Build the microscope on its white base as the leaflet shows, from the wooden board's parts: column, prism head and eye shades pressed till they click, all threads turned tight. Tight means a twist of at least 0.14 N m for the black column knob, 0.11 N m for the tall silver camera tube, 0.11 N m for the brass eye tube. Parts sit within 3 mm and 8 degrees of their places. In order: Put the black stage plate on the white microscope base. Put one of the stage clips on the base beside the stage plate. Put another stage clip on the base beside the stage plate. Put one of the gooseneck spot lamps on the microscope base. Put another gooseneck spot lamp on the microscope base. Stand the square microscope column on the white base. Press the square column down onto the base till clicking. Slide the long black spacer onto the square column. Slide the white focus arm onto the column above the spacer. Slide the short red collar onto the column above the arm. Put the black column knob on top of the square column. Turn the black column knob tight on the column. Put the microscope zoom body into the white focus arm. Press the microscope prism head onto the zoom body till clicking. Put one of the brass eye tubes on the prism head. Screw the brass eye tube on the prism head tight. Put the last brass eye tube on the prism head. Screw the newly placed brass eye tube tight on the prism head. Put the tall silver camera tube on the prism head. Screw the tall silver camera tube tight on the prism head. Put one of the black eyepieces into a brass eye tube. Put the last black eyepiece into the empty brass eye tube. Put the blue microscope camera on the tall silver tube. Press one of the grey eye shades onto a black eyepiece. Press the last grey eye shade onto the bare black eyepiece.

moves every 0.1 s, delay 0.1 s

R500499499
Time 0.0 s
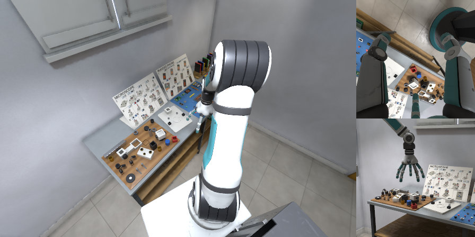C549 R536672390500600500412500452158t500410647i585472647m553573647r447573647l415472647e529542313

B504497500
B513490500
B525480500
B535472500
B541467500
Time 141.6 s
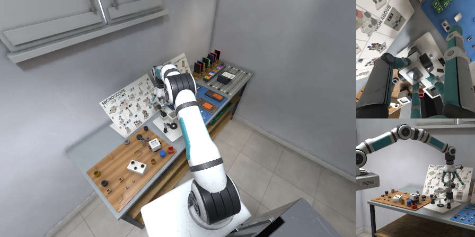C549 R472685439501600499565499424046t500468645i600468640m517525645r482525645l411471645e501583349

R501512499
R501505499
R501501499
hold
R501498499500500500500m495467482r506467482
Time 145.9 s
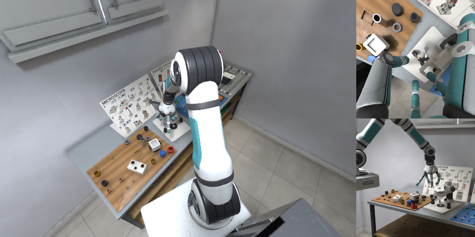C549 R480680402485598509586509551056t500464646i613463629m521529647r479529647l389464631e510549324

R505510481501482503500
R504510481501481503500
R505510482501481502500
R505511482500482502500
R505511482500482502500
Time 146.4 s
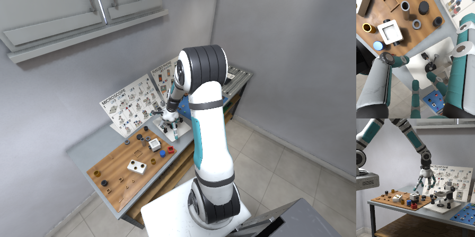C549 R482686392478597505563510577056t500464646i613463629m521529647r479529647l389464631e512548323

R505512482500481503500
R505512482499481503500
R505512483499482502500
R504512483500482502500
R504512482500481502500
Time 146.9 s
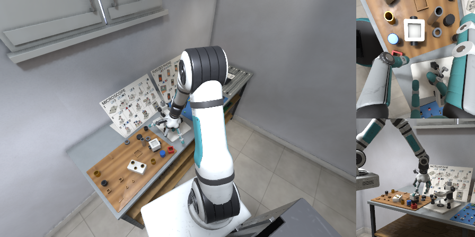C549 R484692383474596496533513593056t500464646i613463629m521529647r479529647l389464631e514550325

R504512483499481502500
R504513484499482502500
R504514484499482503500
R504514484498482502500
R504514485498482502500
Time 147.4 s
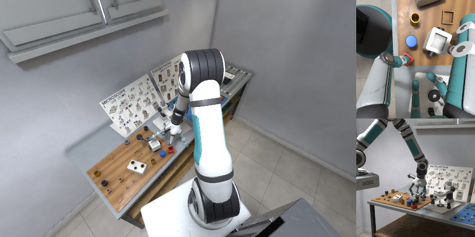C549 R486700373473595485498515599056t500464646i613463629m521529647r479529647l389464631e514553330

R503514487499483502500
R503513489499485501500
R502512493499490501500
R501510497500494501500
R501506499
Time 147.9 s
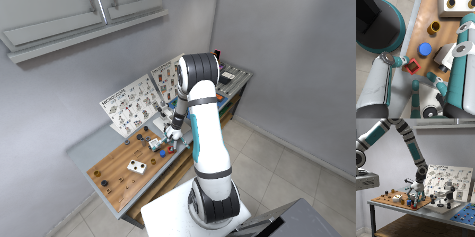C549 R487707368475594476473517595056t500464646i613463629m521529647r479529647l389464631e512558335

R501501499
hold
hold
hold
R501506500499501500500
R501513501
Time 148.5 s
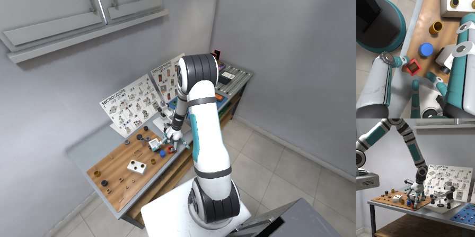C549 R487708368476594476472517594056t500464646i613463629m521529647r479529647l389464631e512559336

R501518501500501500500
R501518501
R501515499500501500500
R501511499
hold
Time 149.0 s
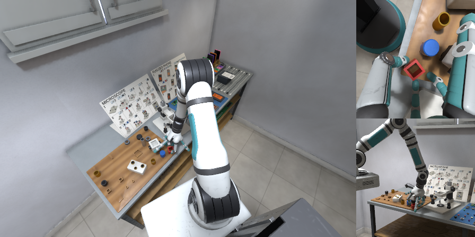C549 R487717368475594475473518595056t500464646i613463629m521529647r479529647l389464631e511566342

R501501499
hold
hold
hold
R500500500t500503500m498497500r502497500
Rt500507500m496494500r504494500
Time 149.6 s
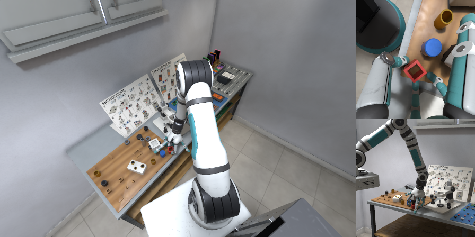C549 R487718368475594476473518595056t500464646i613463629m521529647r479529647l389464631e511567342

R500500499t500510500m494492500r506492500
Rt500511500m493491500r507491500
Rt500502499m498498499r502498499
Rt500509494i497501503m496493495r505493495l501500500
Rt500517490i494502505m492488492r508487492l503501503
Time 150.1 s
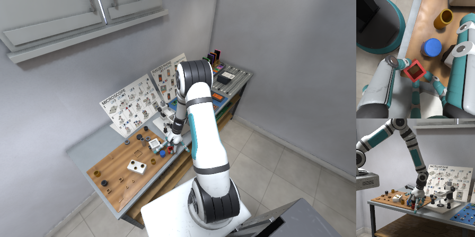C549 R487719368475594476473518595041t500471647i613463629m516523647r484523647l389464631e511567342

Rt500520489i494502505m491485491r509485491l506502505
Rt500520490i494502505r508484492l506502504
Ri494502505l505502504
Ri494502505l506502504
Ri494502504l506502504
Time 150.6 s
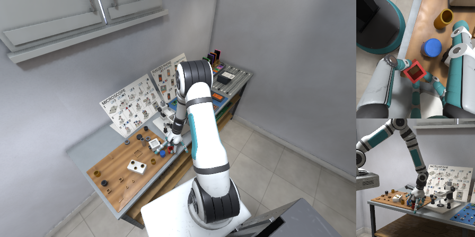C549 R487719368475594475473518595037t500473645i604466637m514522645r485522646l397467638e511567342

R500498500i495502504m493485493
R500491500l505502503
R500482502500501500500i496501502r507484492l505501503
R500472507500504500500i500500499m494484492l504501502
R498464514500507500500
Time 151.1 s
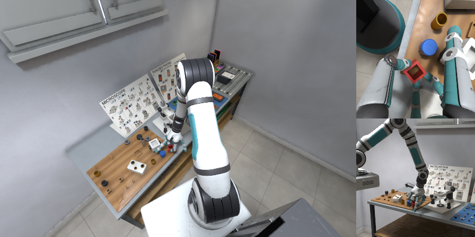C549 R487714369475594476475518595037t500473645i596469642m514522646r485522646l405469643e511564340

R496459524500511500500l502501501
R494459532500514500500l503501501
R493461537501516500500
R493463539501518500500r506483491l503501501
R492465541500519500500
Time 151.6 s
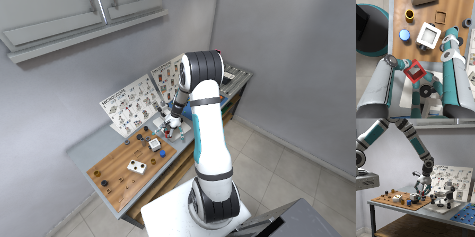C549 R483693385471594483498517599037t500473645i595469643m514522646r485522646l410471645e514555332

R492468542500519500500
R492471542500519500500
R492473541501519500500
R492475542501519500500m495484492r506483492
R491476542501519500500
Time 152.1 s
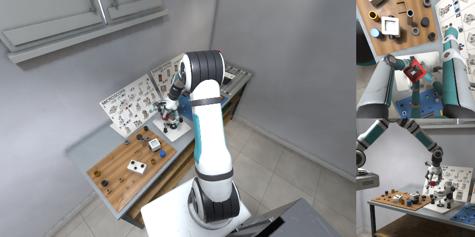C549 R479677408467594495533517593037t500473645i595469643m514522646r485522646l411471645e514555332

R491479542501519500500
R492481541501519500500
R492484540501519500500
R493487538501518500500m496483492r505482491
R494495531500514500500
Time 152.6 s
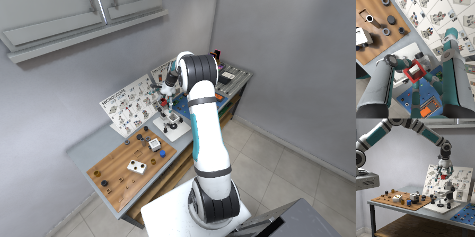C549 R474667431468595507564516576037t500473645i595469643m514522645r485522646l411471645e513560337

R496501522500511500500
R497507512501506500500
R499510504501502500500
R500508500r504482492
hold
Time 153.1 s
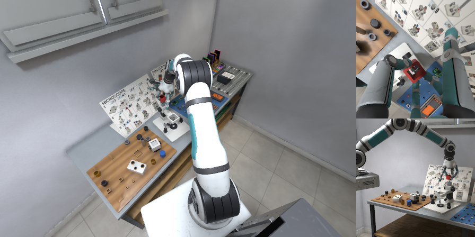C549 R472670440470595511573516566037t500473646i595469643m515521645r485522645l411471645e511567342

R501499499501500500500
hold
hold
Rm497483493r503482492
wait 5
R501502500
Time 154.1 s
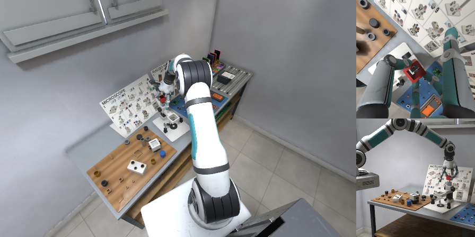C549 R472670440470595512573515566037t500473646i595469643m515521646r484521646l411471645e511567342

R501504500
R501505500500499500500
R501504499
R501504499
R501504499m498483493r503482492
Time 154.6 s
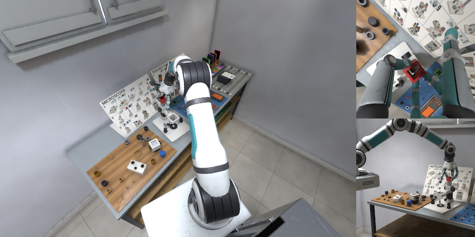C549 R472673440470595511573515567037t500473646i595469643m515521646r484521646l411471645e511568343

R501505499
R501505499
R501504500
R500504500
R500504499
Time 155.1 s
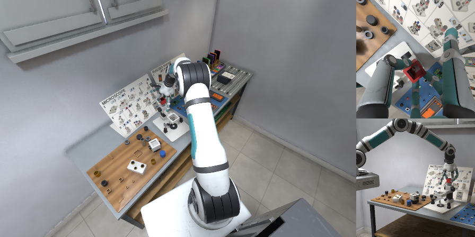C549 R473676440470595511573515567037t500472646i595469643m515521646r484521646l411471645e511570344

R500504499
R501504499
R501505499m499483493r502482492
R501505499
R501504499
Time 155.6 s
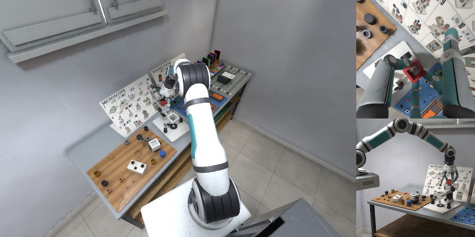C549 R473679440470595511573515567037t500472646i595469643m515521646r484521646l411471645e510571345

R500504499
R500504499
R500504499
R501504499
R501504499
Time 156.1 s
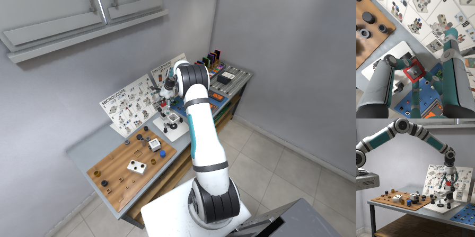C549 R472682440470595511573515567037t500472646i595469643m515521646r484521646l411471645e510572346

R501503499
hold
R501499499
hold
Rm500484493r501482493
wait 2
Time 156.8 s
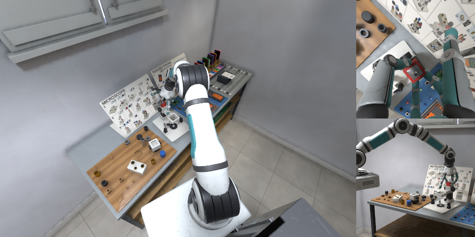C549 R473682440470595511573515567037t500472646i595469643m515521646r484521645l411471645e510573346

hold
R500500499t500513494i503499498m500490497r501489496
Rt500502499i501500500m500498499r500498499
Rt500499500m500501500r500501500
Rm501501500r499501500
hold
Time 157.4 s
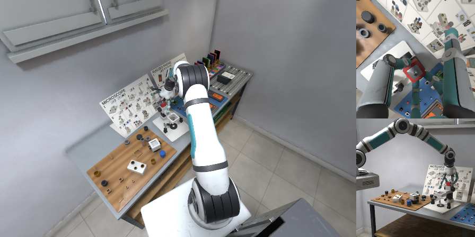C549 R472682440470595511573515567040t500470646i595469643m515522646r484522646l411471645e510573346

Rt500499500i499500500m501501500r498501500
Rt500496500i503499498m504504500r496504500l496499498
Rt500493500i510497493m506507500r494507500l488496493
Rt500495500i512496492m505506501r496505501l487496492
R501498499t500499500i515495488m501502501r499502501l480494486
